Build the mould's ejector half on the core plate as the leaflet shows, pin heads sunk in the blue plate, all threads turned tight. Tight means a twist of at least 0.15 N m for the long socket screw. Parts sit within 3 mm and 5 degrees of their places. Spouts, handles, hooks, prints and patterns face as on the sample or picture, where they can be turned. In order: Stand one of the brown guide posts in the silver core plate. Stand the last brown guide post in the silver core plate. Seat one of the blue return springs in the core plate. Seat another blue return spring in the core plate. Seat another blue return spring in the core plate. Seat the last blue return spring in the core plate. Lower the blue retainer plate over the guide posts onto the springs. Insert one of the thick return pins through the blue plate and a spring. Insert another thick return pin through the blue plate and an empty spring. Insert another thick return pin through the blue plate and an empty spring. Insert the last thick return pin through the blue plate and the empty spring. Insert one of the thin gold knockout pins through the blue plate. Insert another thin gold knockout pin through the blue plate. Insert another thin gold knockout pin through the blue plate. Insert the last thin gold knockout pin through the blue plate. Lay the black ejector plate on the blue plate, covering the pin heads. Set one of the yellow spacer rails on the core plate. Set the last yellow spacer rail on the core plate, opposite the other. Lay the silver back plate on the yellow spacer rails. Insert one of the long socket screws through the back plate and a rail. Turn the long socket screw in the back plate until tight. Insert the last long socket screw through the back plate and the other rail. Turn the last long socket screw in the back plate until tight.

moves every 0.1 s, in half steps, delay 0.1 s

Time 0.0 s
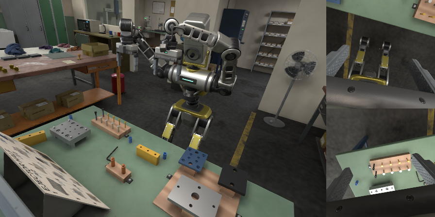C529 R454570488500600500585500447110e454534558 L508564442500600500415500553110e578528448

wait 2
R500502500e497496501 L500502500e502494496
Re496492503 Le504488496
Re494486504 Le505482494
Re493484505 Le505478491
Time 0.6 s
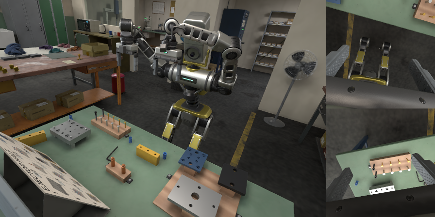C529 R454570488500600500585500447110e453532558 L508565442500600500415500553110e578526447

Re491480504 Le505474489
Re491478504 Le505472489
Re490474506 Le506468488
Re488472505 Le506466488
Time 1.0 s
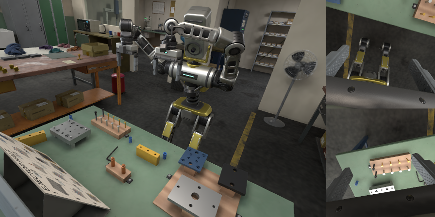C529 R454571488500600500585500447110e451528559 L508564442500600500415500553110e580520445

Re489472504 Le504464488
Re489472504 Le504466488
Re490470502 Le502466487
Re490470502 Le501466489
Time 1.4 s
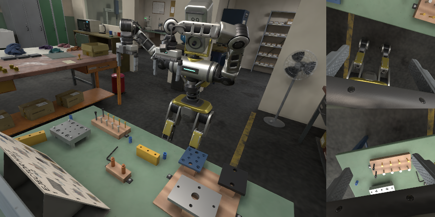C529 R454571488500600500585500447110e449521560 L508565442500600500415500553110e580512443

Re490472502 Le501468489
Re491474500 Le500470491
Re493478501 Le499474493
R500498500e494482499 L500498500e498480495
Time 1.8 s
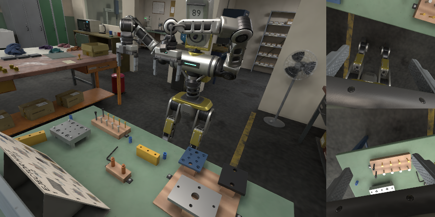C529 R454571488500600500585500447110e447516560 L508565442500600500415500553110e580506441

Re496486500 Le500484496
hold
Re498492499 Le499494497
hold
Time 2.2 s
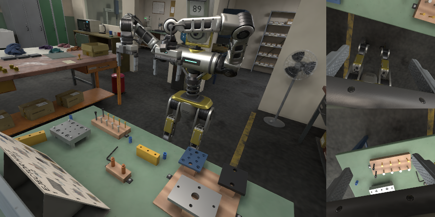C529 R454571488500600500585500447110e447514560 L508565442500600500415500553110e580504440

hold
hold
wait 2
R496498503500502500500
R489498508499506502500
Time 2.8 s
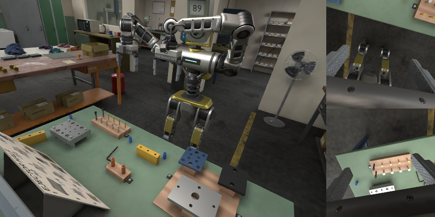C529 R454570488500600500585500447110e447513560 L508564442500600500415500553110e580503440

R478498518498512504500
R466498528498516504500
R455498536496522503500e499520542
R448502545496528503500e502524550
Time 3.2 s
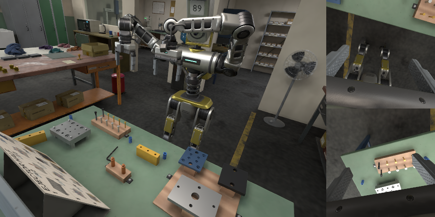C529 R448570492498600499579501439110e446517566 L508564442500600500415500553110e580503440

R446506553496532503500e500536554
R447514556497534501500e497548555
R449522557498536499500e494556551
R455532553498534499500e494564546
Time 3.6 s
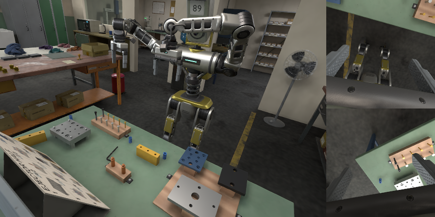C529 R437572503497600497563499422110e445527578 L508564442500600500415500553110e580503440

R463540546497532496500e492574538
R473546536498530495500
R482550522501526494500
R491554509503522495500e485576499
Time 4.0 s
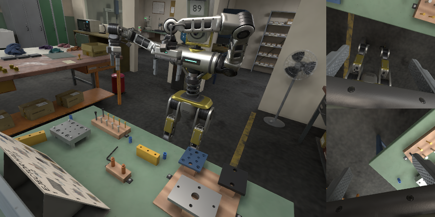C529 R430581512500600495543496410110e443543584 L508564442500600500415500553110e580503440

R499552497503516495500e481578488
R505548487503512495500e481576479
R509540478504508497500e481564470
R511534470503506499500e483552462
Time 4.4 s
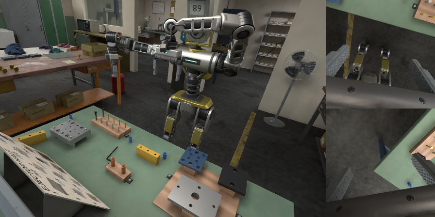C529 R430592511503600497532496405110e440558580 L508564442500600500415500553110e580503440

R511524465504502502500e484542461
R512518468503500504500e487534460
R512512472503500504500e489524463
R509510478501500503500e493516474
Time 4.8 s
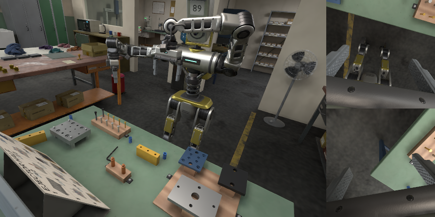C529 R432597504502600499531499405110e437566572 L508564442500600500415500553110e580503440

R506506483501500503500e495510479
R503502490
hold
hold
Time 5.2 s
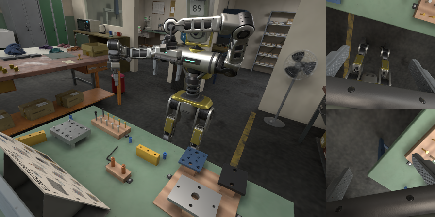C529 R433598501500600500531500405110e436567569 L508564442500600500415500553110e580503440

hold
B504500501
B514500502
B529500504
B542500505
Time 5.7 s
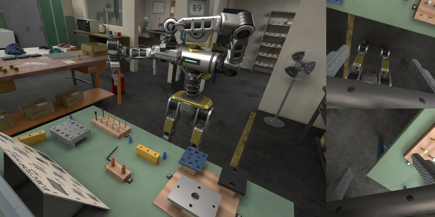C529 R432597498500600500531500405110e433567563 L507564439500600500415500552110e578503435

B553500507
B560501508
B563501508
B562500508
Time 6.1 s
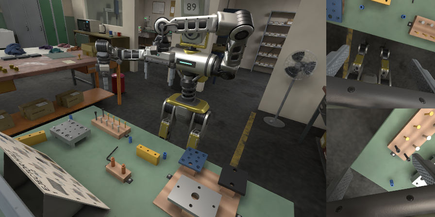C529 R420598475500600500533500406110e420567540 L497564418500600500414500551110e567503415

B557500508
B549500507
B538500505
B525500503
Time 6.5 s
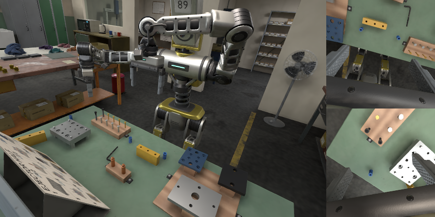C529 R408598450501600500535500406110e408567518 L486565395500600500413500548110e558503396

B511500501
hold
R503498504
hold
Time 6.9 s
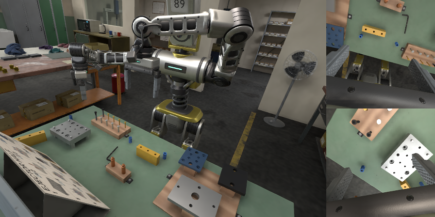C529 R407597448500600500536500407110e407567516 L485564393500600500412500548110e557503394

hold
hold
hold
R518506478500504500460e496508478 L528504489500502500500
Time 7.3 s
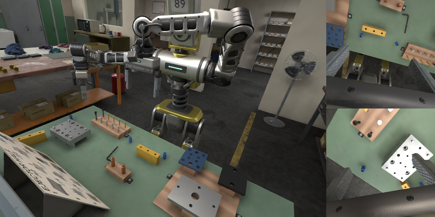C529 R407598448500600500536500407110e407567516 L485564393500600500412500548110e557503394

R538516452500506500460e491514451 L556510477500506500500
R556522430500510500460e490512432 L582516463500508500500
R563524420500512500462e491508419 L594518460500510500500
R565526416500512500500e495502412 L599518460500510500500
